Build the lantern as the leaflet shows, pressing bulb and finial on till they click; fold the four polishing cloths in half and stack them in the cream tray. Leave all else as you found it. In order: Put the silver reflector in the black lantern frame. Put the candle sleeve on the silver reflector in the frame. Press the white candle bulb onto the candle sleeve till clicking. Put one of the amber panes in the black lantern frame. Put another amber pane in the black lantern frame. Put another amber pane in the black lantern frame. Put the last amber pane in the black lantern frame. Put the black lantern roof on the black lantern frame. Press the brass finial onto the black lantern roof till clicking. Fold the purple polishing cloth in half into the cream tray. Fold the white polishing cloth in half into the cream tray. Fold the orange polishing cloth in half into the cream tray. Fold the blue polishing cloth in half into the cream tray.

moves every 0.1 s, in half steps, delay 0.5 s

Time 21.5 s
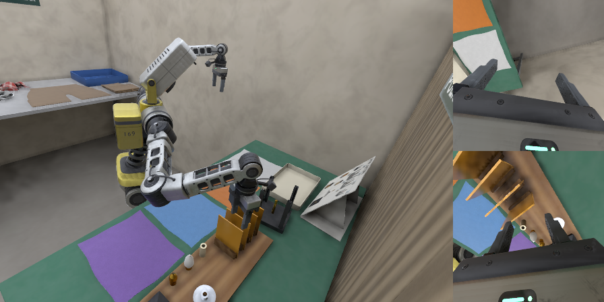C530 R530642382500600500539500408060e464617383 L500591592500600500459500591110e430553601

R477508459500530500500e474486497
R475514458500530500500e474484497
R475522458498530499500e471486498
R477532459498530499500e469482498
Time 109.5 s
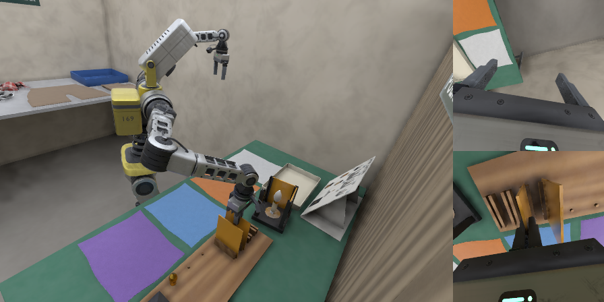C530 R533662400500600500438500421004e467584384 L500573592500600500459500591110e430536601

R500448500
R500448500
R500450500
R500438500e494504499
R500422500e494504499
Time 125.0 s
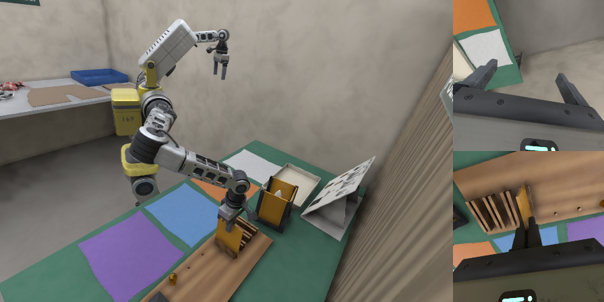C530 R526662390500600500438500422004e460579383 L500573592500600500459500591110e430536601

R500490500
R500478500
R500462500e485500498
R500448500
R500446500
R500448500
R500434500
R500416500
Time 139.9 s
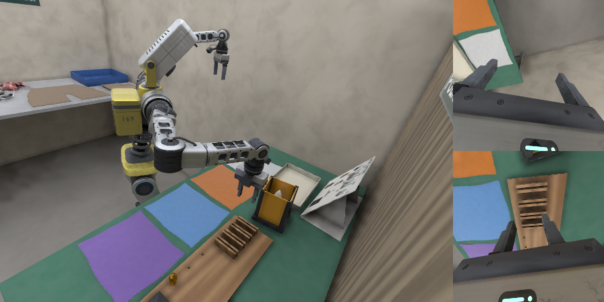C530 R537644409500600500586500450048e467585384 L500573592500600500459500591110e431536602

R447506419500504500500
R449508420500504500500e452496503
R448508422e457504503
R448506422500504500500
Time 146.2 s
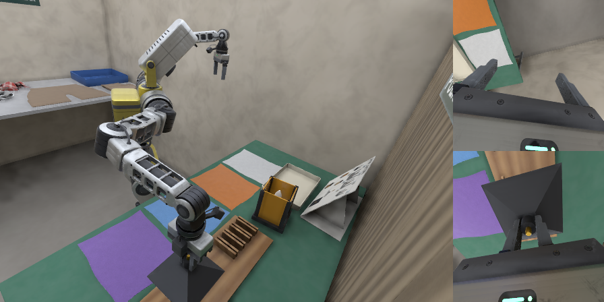C530 R498642346500600500581500441025e437578384 L500573592500600500458500591110e430536602

R550472563502498501500
R549472564502496501500
R549472564501496498500
R550472565
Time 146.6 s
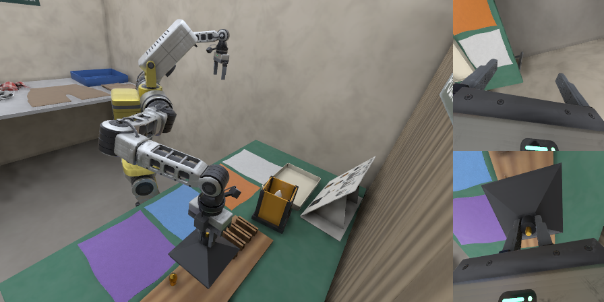C530 R509636360500600500582500443025e441575384 L500573592500600500459500591110e431536602

R550474565500498500500
R552482562e556516499
R555490561500498500500
R558494563501496498500
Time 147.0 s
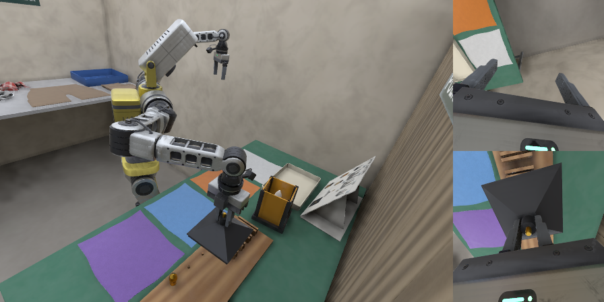C530 R520629374500600500583500444025e448575383 L500573592500600500459500591110e430536602

R557498565
R557498565500498500500
R557498562500498500500
R557500562
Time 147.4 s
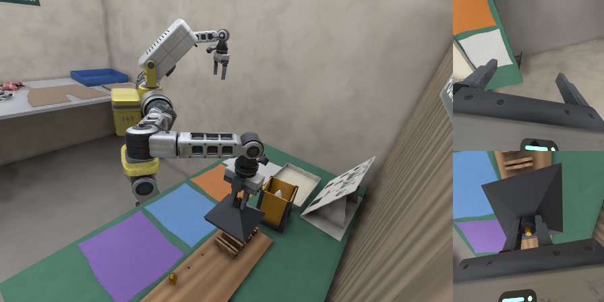C530 R531626388500600500584500445025e460578383 L500573592500600500459500591110e430536602

R558500563500498500500
R558498563
R558498563501498498500
R558498563501496498500
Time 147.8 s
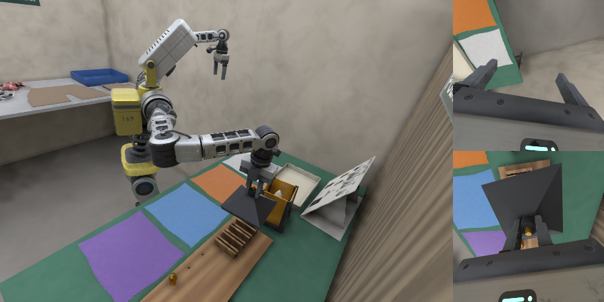C530 R544625402500600500585500447025e475583386 L500573592500600500459500591110e430536602

R557498562
R558498563500498500500
R557498565500498500500e558504560
R557500565e554494563
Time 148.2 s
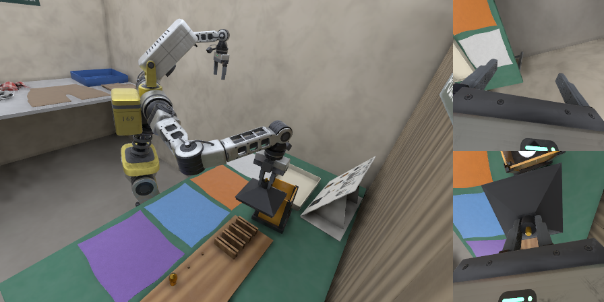C530 R557625416500600500585500448025e492592394 L500573592500600500459500591110e430536602

R556500559499498497500e550490563
R545510551e538496554
R532520537500498500500e524500539
R517528519
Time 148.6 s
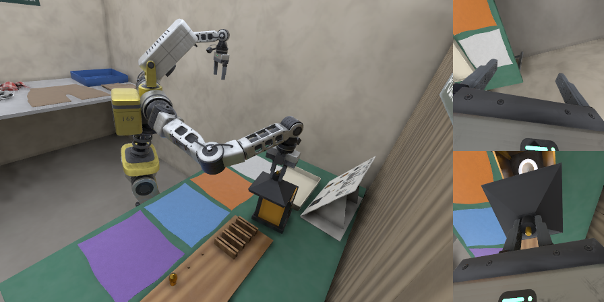C530 R570625430499600501587501450025e507596407 L500573592500600500458500591110e430536602

R506526506
R500514500
hold
R500498500
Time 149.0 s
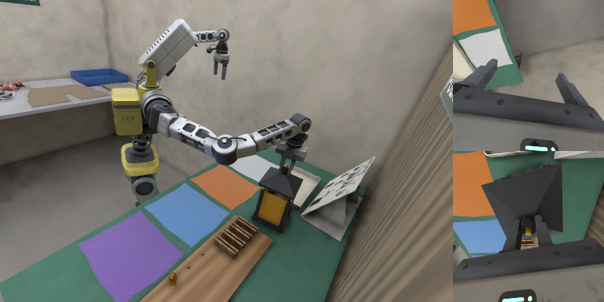C530 R580628441500600500587500451025e515595419 L500573592500600500458500591110e430536602

hold
hold
hold
hold
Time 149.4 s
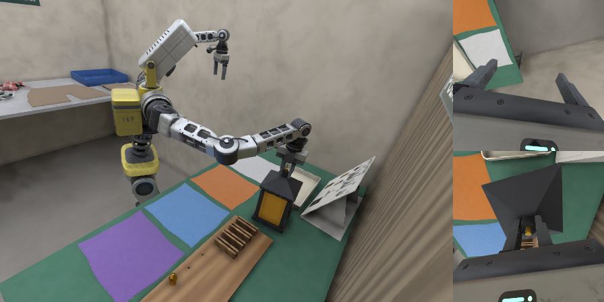C530 R581632441500600500587500451025e515596419 L500573592500600500459500591110e431536602

R499502502
R499504502
R498506499
R498506499
R500506500
R500504500
R499506502
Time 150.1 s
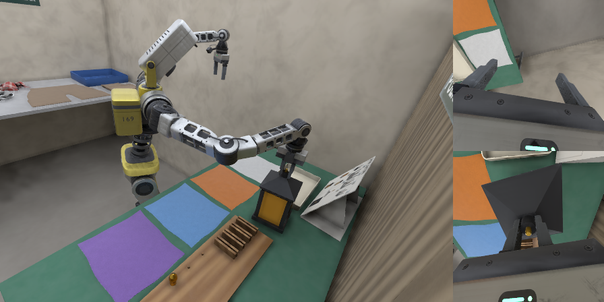C530 R581632442500600500587500451025e515597419 L500573592500600500459500591110e431536602

R499506502
R500504500
R500504500
R500506500
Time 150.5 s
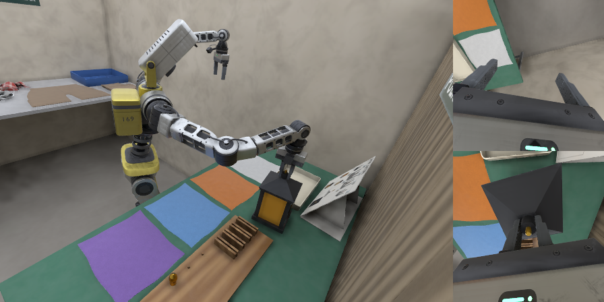C530 R581634442500600500587500451025e515597419 L500573592500600500459500591110e431536602

R500506500
R500504500
R498504499
R498504499
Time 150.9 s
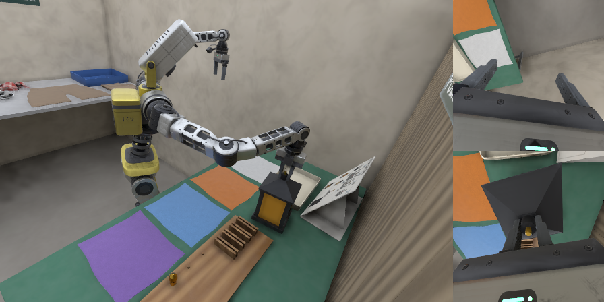C530 R581635442500600500587500451025e515598419 L500573592500600500459500591110e431536602

R500506500
R500510500
hold
R500500500
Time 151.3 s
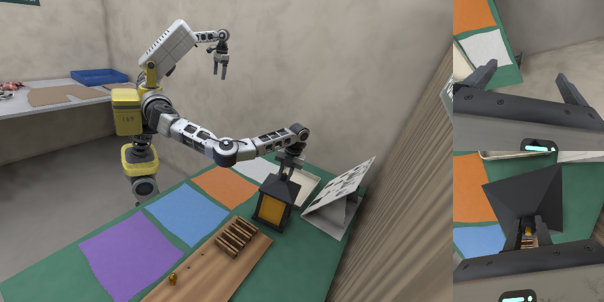C530 R581637442500600500587500451025e514598418 L500573592500600500459500591110e431536602

hold
hold
hold
hold
hold
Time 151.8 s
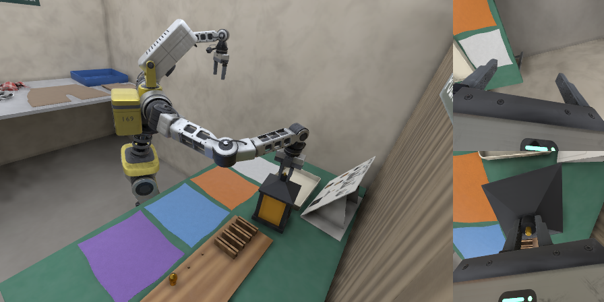C530 R581637442500600500587500451025e514598418 L500573592500600500459500591110e430536602

R500500500500500500527
hold
hold
hold
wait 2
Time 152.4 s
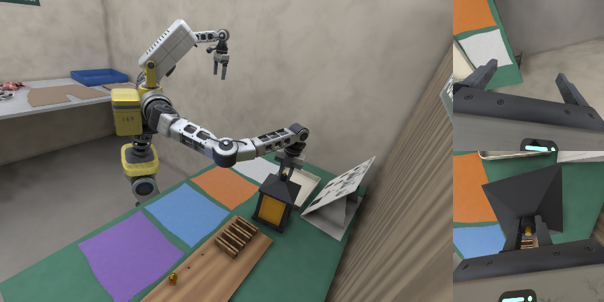C530 R581637442500600500587500451030e514598418 L500573592500600500459500591110e431536602

R500488500
R500472500
R500460500
R498456499
R491450492
R479448481
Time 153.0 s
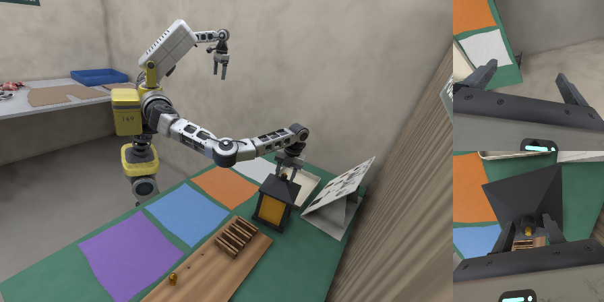C530 R581637442500600500587500451052e515598418 L500573592500600500459500591110e431536602

R459468463e469484450
R440492448
R433504439
R432508438
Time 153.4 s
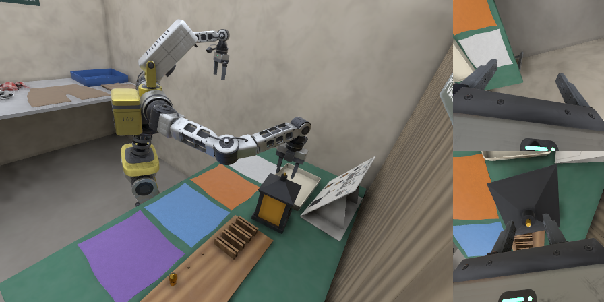C530 R580628441500600500587500451052e515594419 L500573592500600500459500591110e431536602

R431508440
R432506441
R432508441502500501500
R432510441
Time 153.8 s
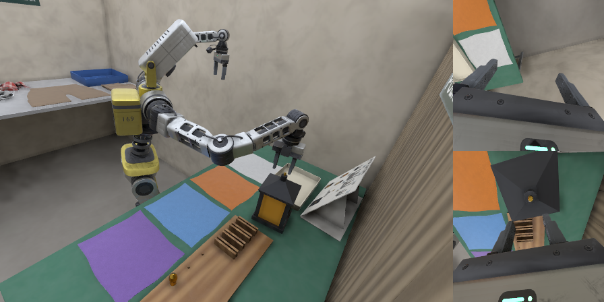C530 R570622433500600500587499451052e505593406 L500573592500600500459500591110e431536602

R432516441
R436524443
R437530441
R437532441
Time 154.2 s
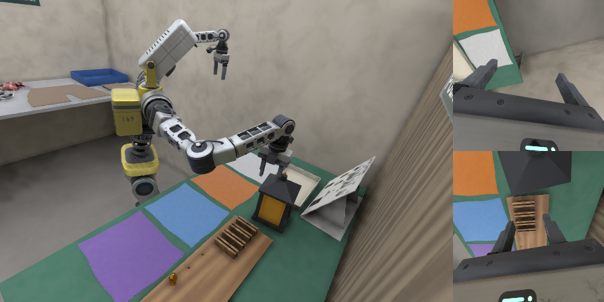C530 R555624419500600500587500451052e489590392 L500573592500600500459500591110e431536602

R438532444
R438532444
R438532444e427486495
R436532443e434490499
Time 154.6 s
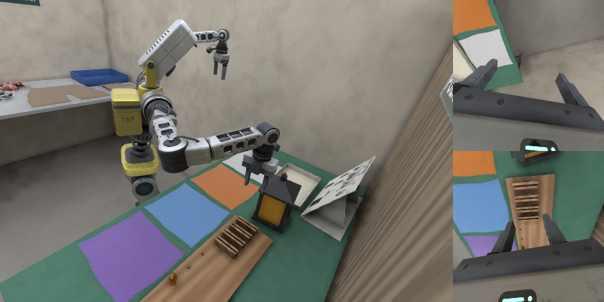C530 R541628407500600500587500451052e470584385 L500573592500600500459500591110e431536602

R438534444e439492502
R438534444e440494505
R439532442e443496507
R437532441e449498508
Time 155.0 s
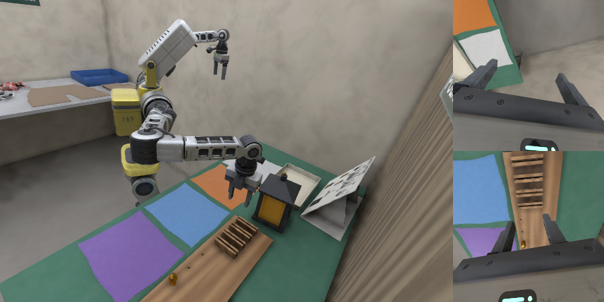C530 R527635394500600500587500451052e453578383 L500573592500600500459500591110e431536602

R436532443e451502509
R436532443e453502510
R438532444e460504510
R438534444e463510509
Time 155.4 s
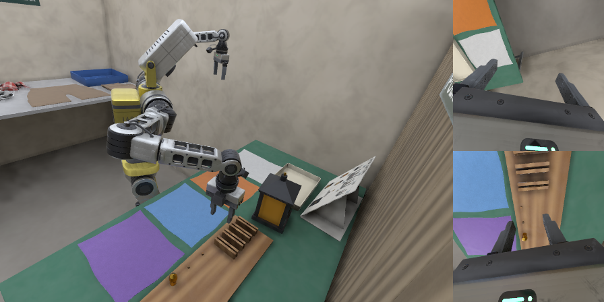C530 R513643382500600501587500451052e440577384 L500573592500600500458500591110e431536602

R443540447e471516507
R448548454e479518504
R460558466e487520502
R472562477e499524497
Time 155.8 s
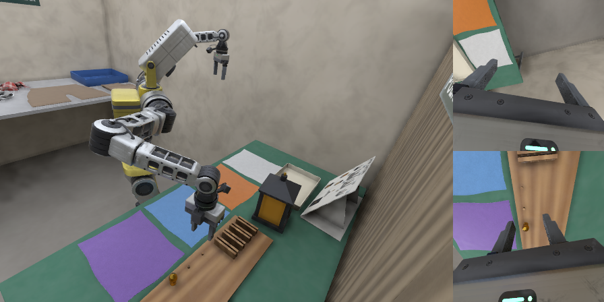C530 R499650369500600501587500451052e430578386 L500573592500600500459500591110e431536602

R483550486e505520496
R489534491e501514498
R496516495
R500504500
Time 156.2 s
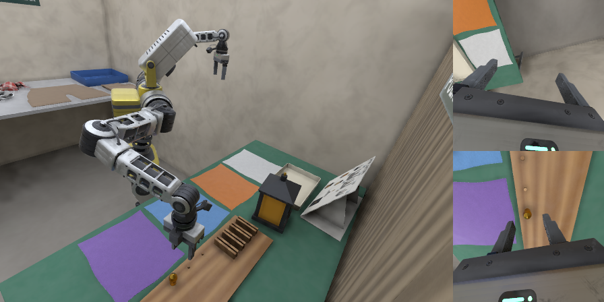C530 R486660358500600501587500451052e425582387 L500573592500600500459500591110e430536602

hold
hold
R500512500
R500526500
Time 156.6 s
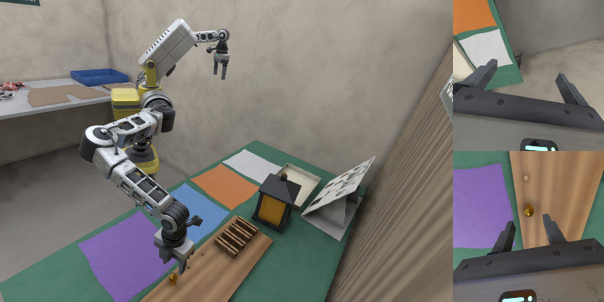C530 R483670356500600501587500451052e425585386 L500573592500600500459500591110e430536602

R500540500
R500550500
R500556500
R500554500e513528498
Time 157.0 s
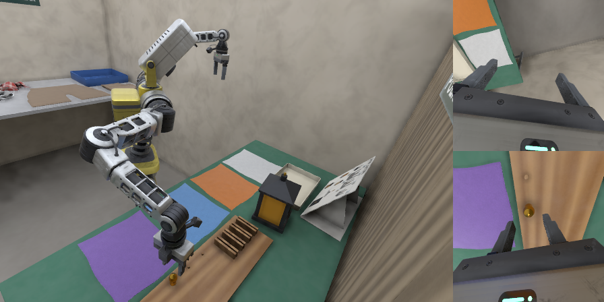C530 R483670356500600501587500451052e425585386 L500573592500600500459500591110e430536602

R500540500e508526498
R500524500
R500510500
hold
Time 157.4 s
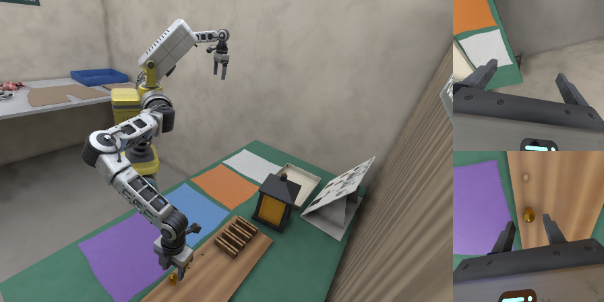C530 R483680356500600501587500451052e428590385 L500573592500600500459500591110e430536602

hold
R498500499500500500460
R498500499500500500460
R500500500500500500460
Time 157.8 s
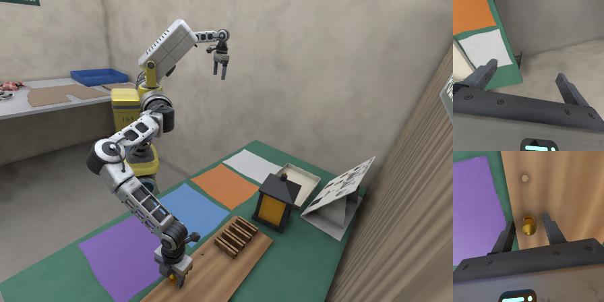C530 R483687356500600501587500451052e430593385 L500573592500600500458500591110e431536602

R500500500500500500490
R500500500500500500490
R500500500500500500490
hold
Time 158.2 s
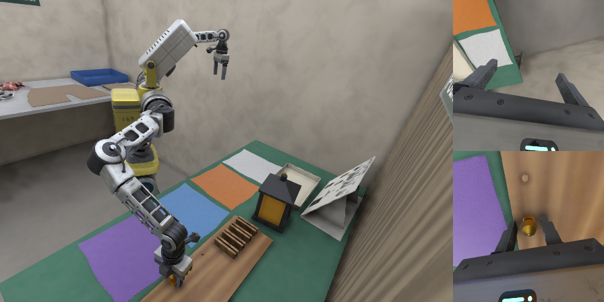C530 R483687356500600501587500451026e430593385 L500573592500600500459500591110e431536602

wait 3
R500492500
R500482500
R500470500
R500460500
R500454500
R502450501e485480506
R506438506e482476508
